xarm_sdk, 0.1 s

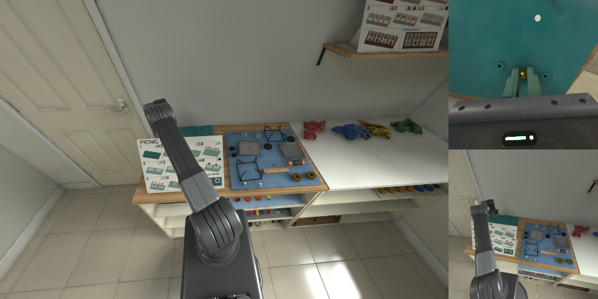R 769 281 67, 1 0 -100, -38 93 0, 13. Base. Head -6 46. Camera -85 -6 759, 69 -8 -72, -11 -99 0
arm.set_servo_cartesian([768.7, 280.9, 67.1, -180.0, 0.6, -157.8])
arm.set_gripper_position(102)
base.move(0.0, 0.0, 0.0)
head.move(-6.2, 45.9)

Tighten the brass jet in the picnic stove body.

arm.set_servo_cartesian([765.8, 280.3, 66.9, -180.0, 0.1, -187.3])
arm.set_gripper_position(71)
base.move(-0.1, 0.0, 0.0)
